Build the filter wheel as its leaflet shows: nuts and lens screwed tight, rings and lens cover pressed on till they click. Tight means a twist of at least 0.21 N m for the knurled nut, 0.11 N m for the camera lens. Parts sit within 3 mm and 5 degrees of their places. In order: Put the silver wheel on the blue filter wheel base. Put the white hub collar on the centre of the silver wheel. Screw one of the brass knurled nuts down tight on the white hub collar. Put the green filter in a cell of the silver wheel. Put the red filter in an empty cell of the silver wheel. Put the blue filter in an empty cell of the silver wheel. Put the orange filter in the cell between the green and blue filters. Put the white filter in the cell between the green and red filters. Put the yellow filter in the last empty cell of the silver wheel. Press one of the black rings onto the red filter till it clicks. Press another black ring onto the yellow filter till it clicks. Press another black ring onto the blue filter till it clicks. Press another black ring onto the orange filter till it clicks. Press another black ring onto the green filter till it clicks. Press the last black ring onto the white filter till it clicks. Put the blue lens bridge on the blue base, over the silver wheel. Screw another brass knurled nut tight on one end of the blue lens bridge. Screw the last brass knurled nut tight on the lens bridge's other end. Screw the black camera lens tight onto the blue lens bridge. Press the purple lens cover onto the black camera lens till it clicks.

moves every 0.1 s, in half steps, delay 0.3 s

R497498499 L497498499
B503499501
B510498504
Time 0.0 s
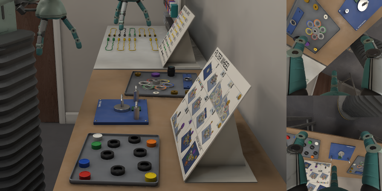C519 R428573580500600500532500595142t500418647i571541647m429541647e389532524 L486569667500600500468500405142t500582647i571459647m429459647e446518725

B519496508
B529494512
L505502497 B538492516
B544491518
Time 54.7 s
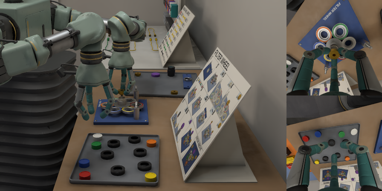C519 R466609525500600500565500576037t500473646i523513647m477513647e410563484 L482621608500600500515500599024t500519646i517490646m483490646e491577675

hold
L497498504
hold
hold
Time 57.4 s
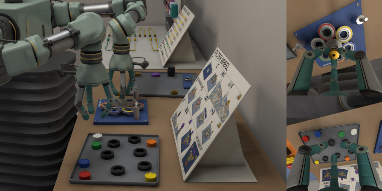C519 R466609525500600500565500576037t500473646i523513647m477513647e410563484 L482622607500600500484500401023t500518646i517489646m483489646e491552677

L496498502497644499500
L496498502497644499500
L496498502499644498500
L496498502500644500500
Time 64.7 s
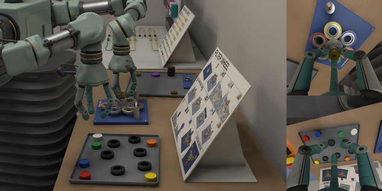C519 R466609525500600500565500576037t500473646i523513647m477513647e410563484 L482623608500600500423500437023t500519646i516489646m483490646e490548676

L498496501500650500500
L498496501499650498500
L498496501497650499500
L496496502500642500500
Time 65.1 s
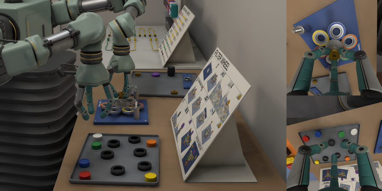C519 R466609525500600500565500576037t500473646i523513647m477513647e410563484 L482623608500600500400500506023t500520647i516489646m483490646e489544675

L498496501500602500500
L498496501500556500500
Lt500487494i487513492m516509492
Lt500485493i485513490m518509490
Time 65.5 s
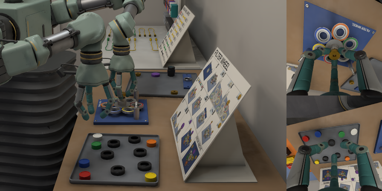C519 R466609525500600500565500576037t500473646i523513647m477513647e410563484 L482623608500600500434500575023t500520647i516490646m483491646e489540673

L496496502t500484493i484514490m519510490
Lt500486494i487512492m515509492
Lt500493497i493506496m508505496
L496496502500498500500t500501500i499500500m500501500
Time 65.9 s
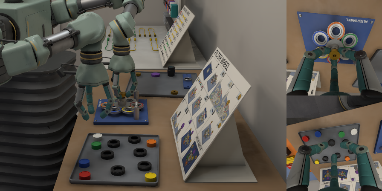C519 R466609525500600500565500576037t500473646i523513647m477513647e410563484 L482623607500600500441500581024t500520647i517491646m483490646e489540673

L496496502500472500500t500502500i501499500m499499500
L496496502500428500500t500502500i502499500m498499500
L496496502500388500500t500503500i503498500m497498500
L497498504500364500500t500503500i504498500e508530507
L499498503500354500500m498499500
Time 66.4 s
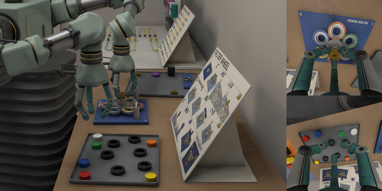C519 R466609525500600500565500576037t500473646i523513647m477513647e410563484 L481623607500600500425500566029t500523647i518489646m481488647e489540673

L499498503500350500500
L499498503500350500500
L499498503500350500500
L497498504500350500500
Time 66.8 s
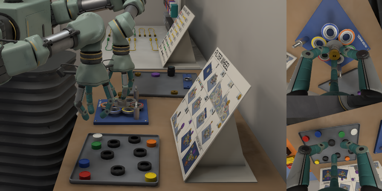C519 R466609525500600500565500576037t500473646i523513647m477513647e410563484 L481623607500600500400500501035t500526647i521488646m478487647e490544675

L497498504500352500500
L497498504500352500500i501499500
L499498503500352500500
L498498501500350500500
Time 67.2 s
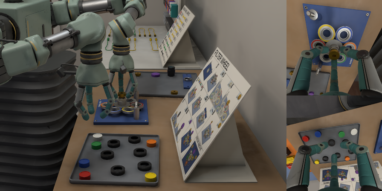C519 R466609525500600500565500576037t500473646i523513647m477513647e410563484 L482623607500600500434500425035t500526647i522488646m478487647e491549676

L498498501500350500500m499500500
L498498501500350500500
L497498504500350500500e504548503
L497498504500350500500
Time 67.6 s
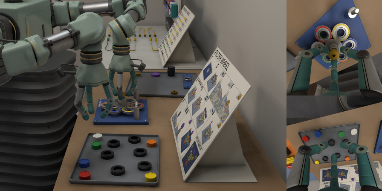C519 R466609525500600500565500576037t500473646i523513647m477513647e410563484 L482623607500600500513500401036t500526647i523487646m478487647e491554676

L497498504500350500500
L499498503500350500500
L498498501500352500500
L498498501500352500500
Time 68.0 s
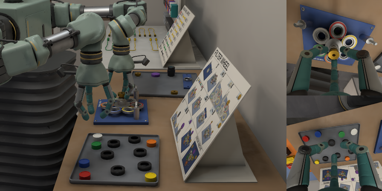C519 R466609525500600500565500576037t500473646i523513647m477513647e410563484 L482623607500600500583500445036t500526647i523487647m477487647e492561677

L496498502500352500500
L497498504500350500500
L497498504500350500500
L499498503501350502500
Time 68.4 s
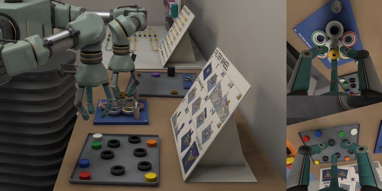C519 R466609525500600500565500576037t500473646i523513647m477513647e410563484 L482623607500600500593500536036t500526647i523487646m477487647e492568677

L498498501499350503500
L498498501500376500500
L497498504500422500500
L497498504
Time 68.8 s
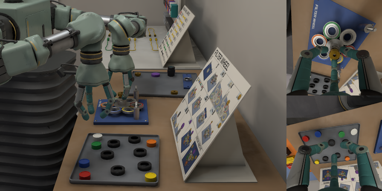C519 R466609525500600500565500576037t500473646i523513647m477513647e410563484 L482623607500600500543500590036t500526647i523487646m477487647e491575676

hold
hold
hold
Lt500495500i497502500m505502500
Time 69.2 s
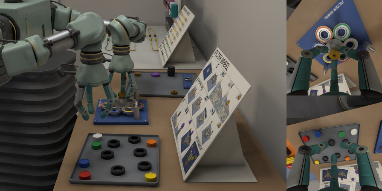C519 R466609525500600500565500576037t500473646i523513647m477513647e410563484 L481623607500600500510500599036t500526647i523487646m477487647e491578676

L498496501500502500500t500494500i496503500m505503500
Lt500494500m505503500
L498496501499512498500t500499499i496502500m505503499
L498498501499548498500i496502500m501501499
L498498501499592498500i496502500e503480501
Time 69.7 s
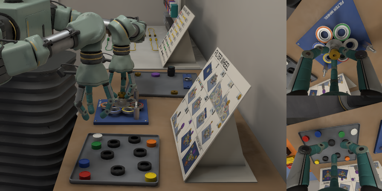C519 R466609525500600500565500576037t500473646i523513647m477513647e410563484 L482623607500600500511500599028t500522648i519489647m481489647e491578676

L499498503500626500500t500495498i497502498m505502498
L499498503500642500500t500489496i490507494m513506494
L499498503500646500500t500483493i484511490m519510490
L499498503499648498500t500483493i483512490m519511490
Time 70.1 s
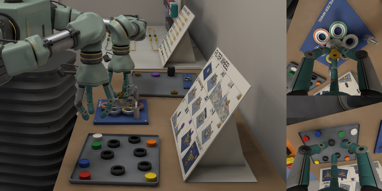C519 R466609525500600500565500576037t500473646i523513647m477513647e410563484 L481623607500600500558500581026t500522647i517489647m482490646e491575676

L499496503499650498500i483512490
L499496503500650500500
L498496501500650500500i482512489
L498496501500650500500
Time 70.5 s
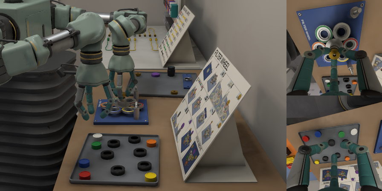C519 R466609525500600500565500576037t500473646i523513647m477513647e410563484 L481623607500600500598500521023t500520646i517490646m484490646e492567677

L498496501498650501500
L498496501497650499500
L498496501497650499500
L498496501499650498500
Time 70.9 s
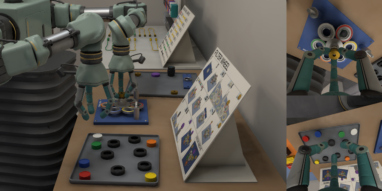C519 R466609525500600500565500576037t500473646i523513647m477513647e410563484 L481623608500600500580500440023t500520646i517489646m484490646e492559677

L498496501499650498500e497474495
L498496501499650498500i483513489m518513489
L498496501500650500500
L497496499500650500500
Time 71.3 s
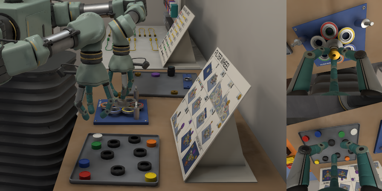C519 R466609525500600500565500576037t500473646i523513647m477513647e410563484 L481623608500600500507500400023t500520646i517489646m484489646e491553677

L497496499500650500500
L497496499497650499500
L497496499497650499500
L497496499497650499500
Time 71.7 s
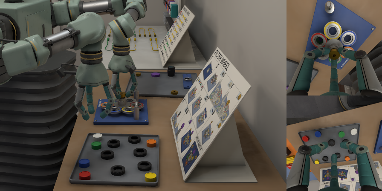C519 R466609525500600500565500576037t500473646i523513647m477513647e410563484 L482623608500600500429500429023t500520646i516489646m484490646e490548676

L497496499499650498500
L497496499499650498500
L496496500499650498500
L496496500500642500500t500485493i484514489m519511489
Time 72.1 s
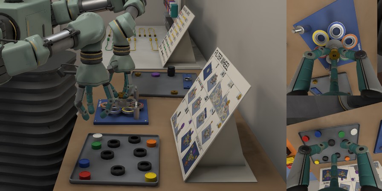C519 R466609525500600500565500576037t500473646i523513647m477513647e410563484 L482623608500600499400500507023t500520646i516489646m483490646e490544675

L496496500500602500500
L496496500500556500500
hold
hold
